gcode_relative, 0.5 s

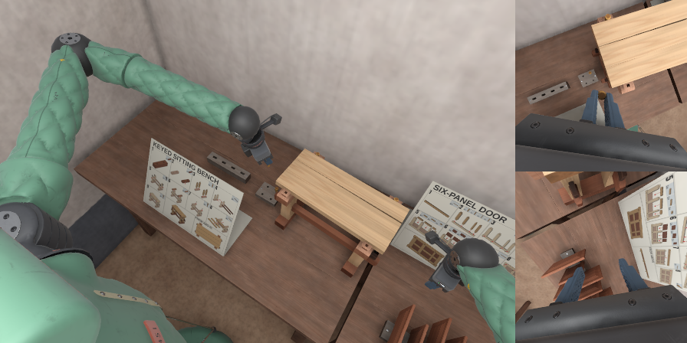R 763 -388 282, 14 0 -99, 99 1 14, 63. L 676 188 358, 31 -14 -94, -41 -91 0, 13. Base. Camera 234 -222 1193, 38 40 -83, 71 -70 -1

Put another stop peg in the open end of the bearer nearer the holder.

T1 G91 G1 X0.0 Y-0.3 Z-0.1
T2 G91 G1 X-3.6 Y-56.6 Z-29.9 A-0.3 B0.2 C19.6 S0.0
